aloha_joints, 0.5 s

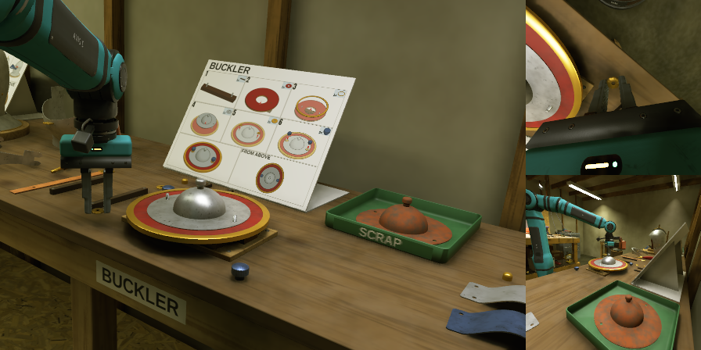R joints -54 -10 118 0 72 -15, 343 392 34, 0 1 -100, -94 35 0, 20. Camera 58 -403 342, 61 74 -28, 79 -61 7
[-0.945, -0.168, 2.051, 0.004, 1.254, -0.268, 0.18]

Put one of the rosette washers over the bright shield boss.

[-0.723, -0.200, 1.949, 0.002, 1.389, -0.149, 0.00]
